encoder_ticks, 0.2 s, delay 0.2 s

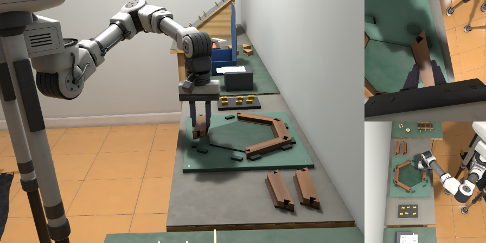R joints -25 111 88 123 71 80 -145, 548 -250 887, 0 0 -100, -75 67 0, 29. Torso joints 549. Camera -61 -1130 1327, 49 79 -38, 83 -55 -7
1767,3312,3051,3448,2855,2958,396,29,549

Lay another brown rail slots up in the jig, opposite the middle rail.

1748,3319,3059,3454,2856,2948,346,18,549
